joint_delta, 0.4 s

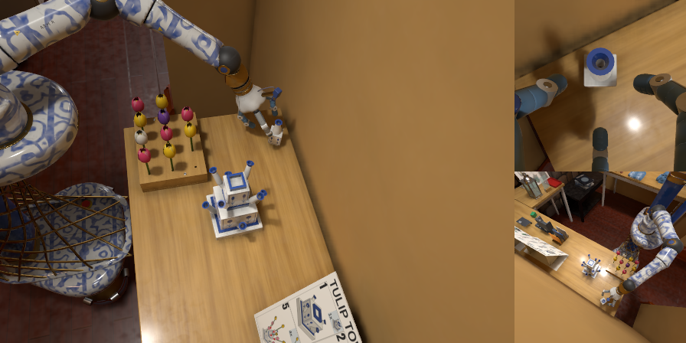R joints -31 77 -51 68 59 32 122, 754 -4 844, 45 -22 -87, -77 -59 -25, 74, tips 0 -45 147, 39 23 147, -38 22 146. Torso joints 584. Base. Camera 484 -701 1794, 19 48 -86, 97 -22 9

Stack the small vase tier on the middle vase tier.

R540559505416500499525501t500500500i500500500m501500500 B500500500
